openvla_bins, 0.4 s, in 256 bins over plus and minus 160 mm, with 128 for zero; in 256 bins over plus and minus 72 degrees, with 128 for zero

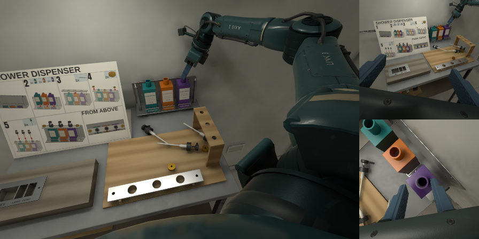R 24 -193 703, -38 58 72, 29 -66 69, 40. L -402 175 6, 16 -42 90, 96 28 -4, 110. Base. Head -40 44. Camera 535, 0 -72 -69

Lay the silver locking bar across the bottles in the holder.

117 117 59 129 127 122 100 128 128 128 128 128 128 255 128 128 128 128 128
